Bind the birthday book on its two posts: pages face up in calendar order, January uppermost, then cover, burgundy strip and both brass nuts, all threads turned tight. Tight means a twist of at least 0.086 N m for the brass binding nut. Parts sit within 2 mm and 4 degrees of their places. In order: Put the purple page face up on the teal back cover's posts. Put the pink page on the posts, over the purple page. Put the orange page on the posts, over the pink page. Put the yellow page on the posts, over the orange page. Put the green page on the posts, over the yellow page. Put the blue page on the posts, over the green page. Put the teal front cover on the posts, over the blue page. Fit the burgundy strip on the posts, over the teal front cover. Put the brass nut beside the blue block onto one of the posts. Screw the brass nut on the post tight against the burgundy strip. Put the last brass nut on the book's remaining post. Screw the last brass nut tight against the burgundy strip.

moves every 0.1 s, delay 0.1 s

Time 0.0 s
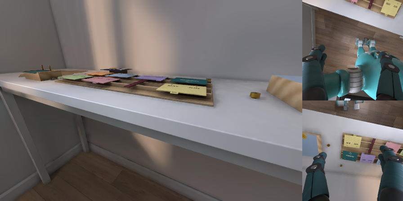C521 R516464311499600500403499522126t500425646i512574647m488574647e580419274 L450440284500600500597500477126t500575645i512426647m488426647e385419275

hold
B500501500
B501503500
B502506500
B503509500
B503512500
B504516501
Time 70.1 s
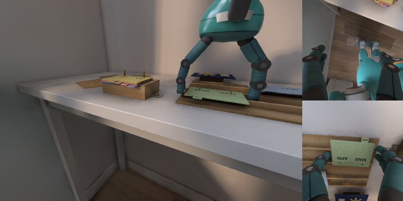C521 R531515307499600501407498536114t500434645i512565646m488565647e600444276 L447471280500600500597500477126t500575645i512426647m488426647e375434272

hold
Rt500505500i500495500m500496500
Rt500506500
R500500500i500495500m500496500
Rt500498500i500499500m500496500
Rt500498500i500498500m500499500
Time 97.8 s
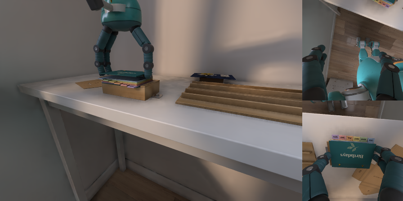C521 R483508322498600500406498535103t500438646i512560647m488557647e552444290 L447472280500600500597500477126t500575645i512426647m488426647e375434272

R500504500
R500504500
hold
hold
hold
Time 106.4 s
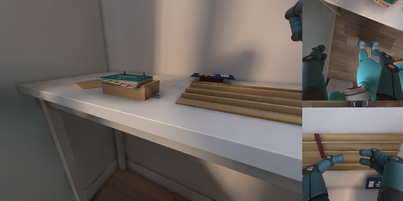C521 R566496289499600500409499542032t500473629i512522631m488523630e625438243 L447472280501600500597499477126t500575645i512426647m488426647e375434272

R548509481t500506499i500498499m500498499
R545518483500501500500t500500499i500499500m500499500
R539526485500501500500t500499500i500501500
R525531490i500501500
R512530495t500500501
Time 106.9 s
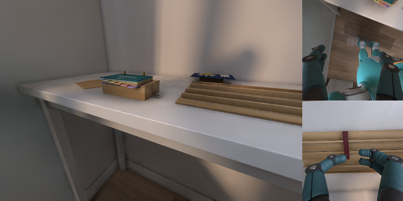C521 R591504279499600500410499544027t500477629i512521631m488522630e633443218 L447472280501600500597500477126t500575645i512426647m488426647e375434272

R504524499
R500516500
R499508500
hold
hold
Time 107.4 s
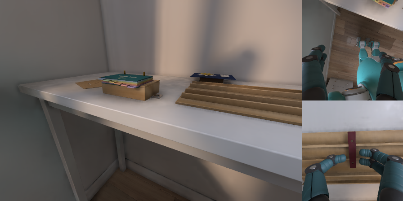C521 R594515278500600500410500544028t500477630i512522630m488522630e634444216 L447472280500600500597500477126t500575645i512426647m488426647e375434272

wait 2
R500504500500502500500
R500508500500503500500
R500509500
R500507500
R500506500
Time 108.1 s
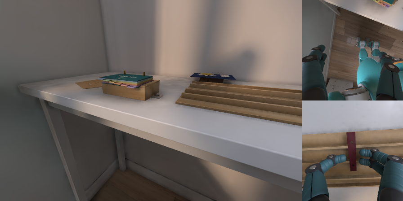C521 R594518278500600500411500546028t500477630i512522630m488522630e634445217 L447472280500600500597500477126t500575645i512426647m488426647e375434272

R500505500
R500503500
hold
hold
Rt500505500i500495500m500495500
hold
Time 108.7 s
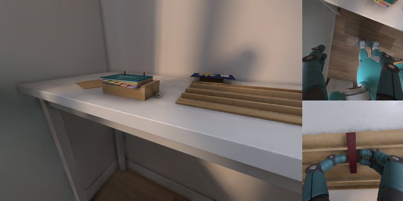C521 R594519278500600500411500546027t500477630i512522630m488521630e634445217 L447472280500600500597500477126t500575645i512426647m488426647e375434272

Rm500495500
Rt500503500i500495500m500495500
Rt500503500i500495500m500496500
Rt500503500
Rt500499500i500501500m500499500
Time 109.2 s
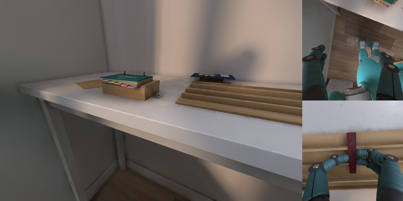C521 R594519278500600500411500546014t500483630i512515630m488514630e634445217 L447472280500600500597500477126t500575645i512426647m488426647e375434272

Rt500500498i500499499m500499499
Rt500502498i500498499m500498499
hold
Rt500503499i500497499m500497499
hold
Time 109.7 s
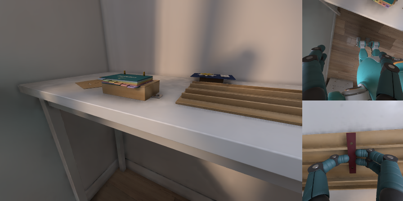C521 R594519278500600500411500546012t500484628i512514630m488513630e634445217 L447472280500600500597500477126t500575645i512426647m488426647e375434272

hold
R500498500
R500494500
R500488500
R500481501
R496472503500502500500
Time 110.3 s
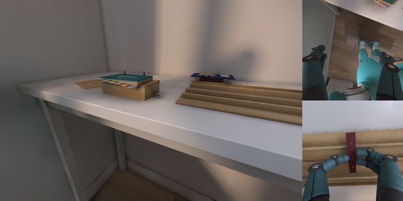C521 R594516278500600500411500546012t500484629i512513630m488513630e634445216 L447472280500600500597500477126t500575645i512426647m488426647e375434272

R489466506500504500500
R478466512500509499500e495490522
R468470518500514499500
R463478521500517500500
R461487521499519500500
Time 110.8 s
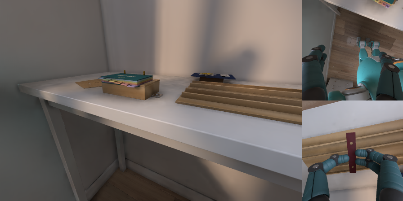C521 R583498284500600500420500560012t500484629i512513630m488513630e632440225 L447471280500600500597500477126t500575645i512426647m488426647e375434272

R460494521499519500500
R459497522500519500500
R460499522500520501500e478493540
R460500522501520501500e475492538
R460500521501519500500e472493537
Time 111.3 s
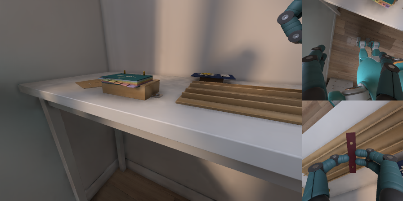C521 R561496296499600499446500584012t500484629i512513630m488513630e622437249 L447472280500600500597500477126t500575645i512426647m488426647e375434272

R459500522500519500500e470495536
R459500522500519501500e468495533
R459500522500519501500
R460500522501519500500
R460500522501520500500
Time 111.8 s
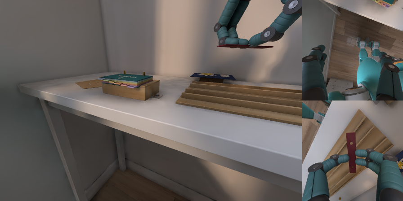C521 R539496308499600499479501598012t500484629i512513630m488513630e605434268 L447472280500600500597500477126t500575645i512426647m488426647e375434272

R459500522501520500500
R459500522500519501500e460496521
R459500522500519501500
R459500522501519500500
R459502522501519500500
